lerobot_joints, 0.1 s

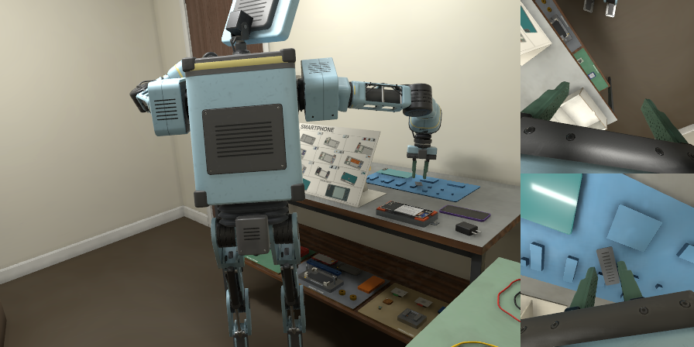R joints 35 82 -51 69 -82 69 -6, 297 -665 43, -9 11 -99, -23 -97 -9, 31. L joints 101 37 -66 111 -82 112 -104, 401 163 364, 0 0 -100, 0 100 0, 110. Torso joints 501. Base. Camera -1405 -126 613, 96 7 -29, 4 -100 -9
{"right_j1.pos": 35.2, "right_j2.pos": 82.3, "right_j3.pos": -50.6, "right_j4.pos": 68.8, "right_j5.pos": -82.2, "right_j6.pos": 69.3, "right_j7.pos": -6.0, "right_grip.pos": 29, "left_j1.pos": 100.9, "left_j2.pos": 37.0, "left_j3.pos": -66.1, "left_j4.pos": 110.9, "left_j5.pos": -81.5, "left_j6.pos": 112.0, "left_j7.pos": -104.4, "left_grip.pos": 100, "t1.pos": 501.4, "forward.pos": 0.0, "left.pos": 0.0, "turn_left.pos": 0.0}

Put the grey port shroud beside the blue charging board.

{"right_j1.pos": 34.6, "right_j2.pos": 83.0, "right_j3.pos": -50.9, "right_j4.pos": 69.6, "right_j5.pos": -81.8, "right_j6.pos": 69.1, "right_j7.pos": -5.8, "right_grip.pos": 29, "left_j1.pos": 100.9, "left_j2.pos": 37.0, "left_j3.pos": -66.1, "left_j4.pos": 110.9, "left_j5.pos": -81.5, "left_j6.pos": 112.0, "left_j7.pos": -104.5, "left_grip.pos": 100, "t1.pos": 501.4, "forward.pos": 0.0, "left.pos": 0.0, "turn_left.pos": 0.0}
